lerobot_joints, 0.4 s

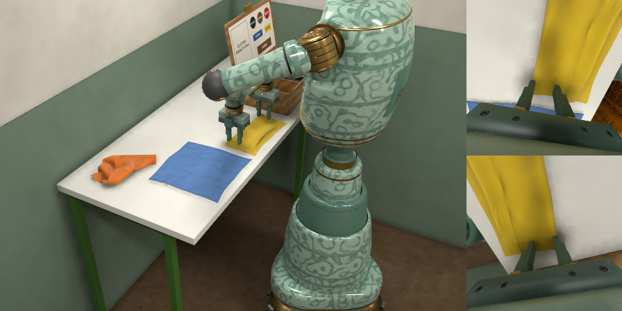R joints 20 16 -44 98 66 -123 1, 364 -116 24, 0 0 -100, 100 -7 0, 36. L joints 71 25 -112 94 85 -73 6, 383 106 23, 0 -1 -100, -100 7 0, 36. Torso joints 420. Base. Camera -387 1530 1075, 39 -72 -57, -88 -48 0
{"right_j1.pos": 20.4, "right_j2.pos": 16.4, "right_j3.pos": -43.5, "right_j4.pos": 98.2, "right_j5.pos": 66.2, "right_j6.pos": -122.7, "right_j7.pos": 1.4, "right_grip.pos": 32, "left_j1.pos": 71.1, "left_j2.pos": 24.7, "left_j3.pos": -111.7, "left_j4.pos": 93.7, "left_j5.pos": 84.8, "left_j6.pos": -72.7, "left_j7.pos": 5.7, "left_grip.pos": 33, "t1.pos": 420.0, "forward.pos": 0.0, "left.pos": 0.0, "turn_left.pos": 0.0}

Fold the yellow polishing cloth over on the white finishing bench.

{"right_j1.pos": 20.3, "right_j2.pos": 16.5, "right_j3.pos": -43.6, "right_j4.pos": 97.9, "right_j5.pos": 65.8, "right_j6.pos": -122.0, "right_j7.pos": 0.9, "right_grip.pos": 32, "left_j1.pos": 70.8, "left_j2.pos": 24.7, "left_j3.pos": -111.7, "left_j4.pos": 93.5, "left_j5.pos": 84.4, "left_j6.pos": -72.4, "left_j7.pos": 5.7, "left_grip.pos": 33, "t1.pos": 420.0, "forward.pos": -0.2, "left.pos": 0.2, "turn_left.pos": 0.0}
